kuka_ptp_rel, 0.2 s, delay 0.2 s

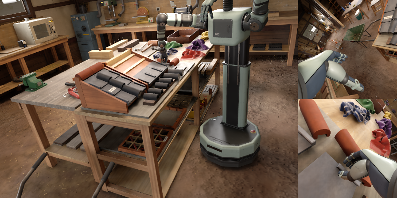R joints 110 34 -58 111 -22 -3 114, 139 -592 854, 29 -5 -95, -92 -30 -27, 24, tips 13 21 105, 18 58 106, 3 58 105, -10 58 102. L joints 158 15 54 82 67 -33 -26, 519 117 1313, 0 0 -100, -100 0 0, 81, tips 13 10 103, 18 -89 104, 3 -89 105, -11 -90 102. Torso joints 776. Base. Camera 1637 796 1516, -60 -66 -44, -69 71 -14

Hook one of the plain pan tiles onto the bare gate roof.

R: PTP_REL {A1 -0.04, A2 0.07, A3 0.04, A4 -0.17, A5 0.01, A6 -0.12, A7 0.01}
R: GRIP(24.2)
L: PTP_REL {A1 -0.05, A2 -0.17, A3 0.00, A4 -0.15, A5 0.01, A6 -0.05, A7 0.00}
